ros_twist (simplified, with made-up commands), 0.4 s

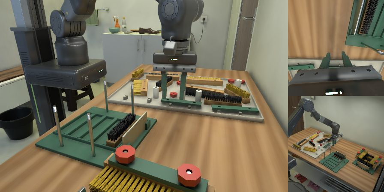R 602 -275 88, 0 0 -100, -99 -13 0, 37. Base. Camera 693 -799 301, -30 88 -38, 95 32 -1

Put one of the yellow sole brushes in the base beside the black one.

twist: {linear: {x: 0.146, y: 0.181, z: -0.008}, angular: {x: -0.01, y: -0.01, z: 0.31}}
gripper: {position: 0.037}
cmd_vel: {linear: {x: 0.000, y: 0.000}, angular: {z: 0.000}}
